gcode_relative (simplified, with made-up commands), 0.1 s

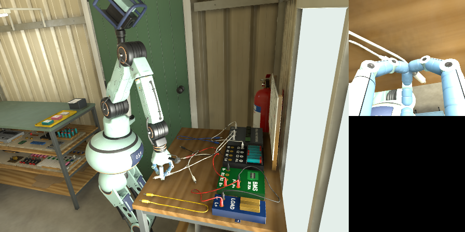R 311 -188 18, -1 0 -100, -68 -73 0, 0, tips 0 -4 133, 10 6 133, -7 5 132. Base. Camera 714 -1020 711, -33 86 -39, 94 32 -9

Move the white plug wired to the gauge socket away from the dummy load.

G91 G1 X-1.1 Y-2.0 Z-2.3 A0.0 B0.0 C0.0 S0.3
